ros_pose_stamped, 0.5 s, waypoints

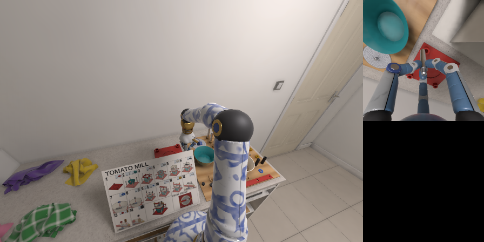R 513 -60 1039, 0 0 -100, 2 100 0, 9, tips 0 -12 144, 11 6 145, -11 6 145. Base. Camera 25 126 1621, 78 -24 -57, -30 -96 0
pose: {position: {x: 0.5132, y: -0.0596, z: 1.0391}, orientation: {x: 0.008, y: 1.000, z: 0.000, w: 0.000}}
gripper: {position: 0.0090}
thumb: {thumb_x: 0.0000, thumb_y: -0.0121, thumb_z: 0.1443}
index: {index_x: 0.0113, index_y: 0.0058, index_z: 0.1451}
middle: {middle_x: -0.0114, middle_y: 0.0058, middle_z: 0.1450}
base: {forward: 0.0000, left: 0.0000, turn_left: 0.000}

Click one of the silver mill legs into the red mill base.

pose: {position: {x: 0.5113, y: -0.0499, z: 1.0341}, orientation: {x: 0.007, y: 1.000, z: 0.003, w: 0.000}}
gripper: {position: 0.0239}
thumb: {thumb_x: 0.0000, thumb_y: 0.0117, thumb_z: 0.1285}
index: {index_x: -0.0217, index_y: -0.0112, index_z: 0.1171}
middle: {middle_x: 0.0216, middle_y: -0.0112, middle_z: 0.1170}
base: {forward: 0.0000, left: 0.0001, turn_left: 0.000}
